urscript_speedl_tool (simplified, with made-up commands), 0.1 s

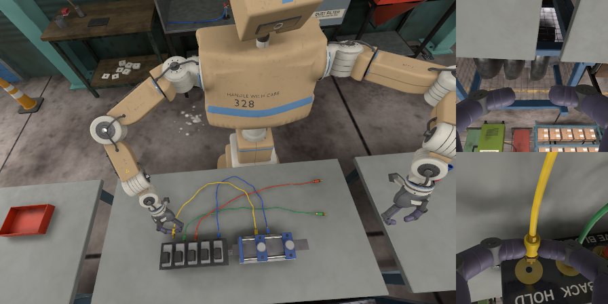R -288 933 149, 22 88 -42, 98 -21 6, 7, tips 0 -12 129, 0 11 130. L 498 706 136, 8 90 -43, 98 0 18, 29, tips 0 23 130, 0 -22 131. Base. Camera 963, -5 86 50, 100 6 0

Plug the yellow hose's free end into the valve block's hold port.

right: speedl(in_tool([-0.017, -0.003, -0.004, 0.00, 0.00, 0.00]), a=5)
right: rq_move(255)
right: set_thumb([0.000, 0.000, 0.000])
right: set_index([0.000, 0.000, 0.000])
left: speedl(in_tool([0.000, 0.000, 0.000, 0.00, 0.00, 0.00]), a=5)
left: rq_move(197)
left: set_thumb([0.000, 0.000, 0.000])
left: set_index([0.000, 0.000, 0.000])
set_base([0.000, 0.000, 0.00])
